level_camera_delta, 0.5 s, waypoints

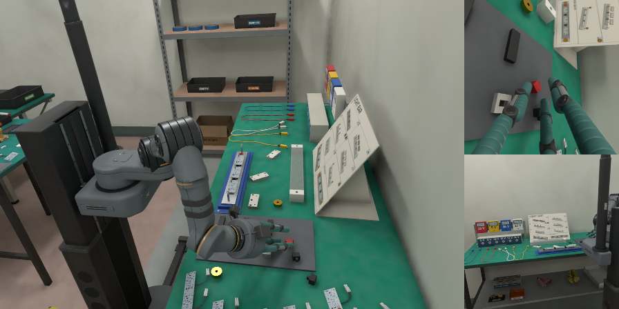R 106 682 678, 68 54 50, 24 -80 55, 36. Base. Camera 734, -3 50 87, 100 7 0

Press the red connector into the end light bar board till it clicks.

R499501499532517507500 B500500500
